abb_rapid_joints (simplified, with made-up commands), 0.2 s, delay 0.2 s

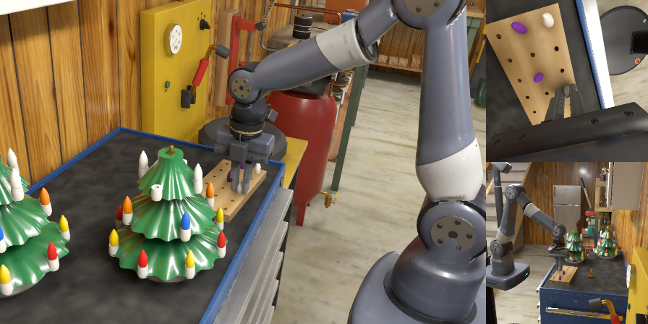R joints -1 26 95 0 58 -99, 466 8 36, 0 0 -100, -98 -17 0, 12. Torso joints 524. Base. Camera 89 762 529, 40 -79 -46, -87 -49 9
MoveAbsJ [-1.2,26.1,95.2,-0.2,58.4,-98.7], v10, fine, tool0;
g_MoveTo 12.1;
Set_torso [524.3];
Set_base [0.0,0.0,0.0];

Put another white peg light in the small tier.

MoveAbsJ [-1.6,24.0,93.6,0.3,62.3,-98.6], v50, fine, tool0;
g_MoveTo 7.0;
Set_base [-0.1,-0.3,0.0];
